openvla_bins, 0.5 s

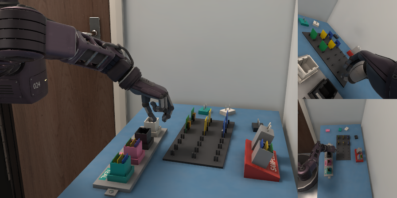R 26 48 885, 17 94 29, 98 -15 -9, 14, tips 13 26 105, 20 52 105, 5 52 105, -8 34 55, -18 33 50. Base. Camera 400, -2 -96 -29

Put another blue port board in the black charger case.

188 117 150 127 150 135 43 128 128 128 128 128 128 128 128 128 128 128 128 128 128 128 128 128 128
